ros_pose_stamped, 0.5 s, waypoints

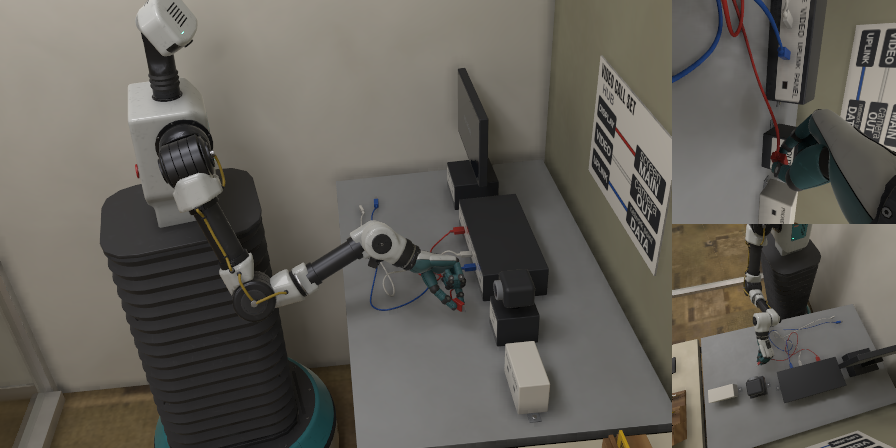R 538 -434 71, 26 -69 -68, 92 39 -4, 1, tips 15 35 124, 16 57 126, 7 44 64, -10 42 58, -22 41 52. Base. Camera 99 -1639 1192, 13 81 -57, 97 -22 -10
pose: {position: {x: 0.5376, y: -0.4338, z: 0.0710}, orientation: {x: 0.500, y: 0.767, z: -0.235, w: 0.326}}
gripper: {position: 0.0005}
thumb: {thumb_x: 0.0151, thumb_y: 0.0350, thumb_z: 0.1242}
index: {index_x: 0.0159, index_y: 0.0567, index_z: 0.1257}
middle: {middle_x: 0.0067, middle_y: 0.0444, middle_z: 0.0641}
ring: {ring_x: -0.0104, ring_y: 0.0419, ring_z: 0.0578}
little: {little_x: -0.0216, little_y: 0.0414, little_z: 0.0522}
base: {forward: 0.0000, left: 0.0000, turn_left: 0.000}

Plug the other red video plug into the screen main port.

pose: {position: {x: 0.5167, y: -0.3262, z: 0.0943}, orientation: {x: 0.254, y: 0.880, z: -0.133, w: 0.379}}
gripper: {position: 0.0000}
thumb: {thumb_x: 0.0153, thumb_y: 0.0423, thumb_z: 0.1223}
index: {index_x: 0.0170, index_y: 0.0488, index_z: 0.1227}
middle: {middle_x: 0.0066, middle_y: 0.0443, middle_z: 0.0639}
ring: {ring_x: -0.0106, ring_y: 0.0421, ring_z: 0.0577}
little: {little_x: -0.0207, little_y: 0.0406, little_z: 0.0527}
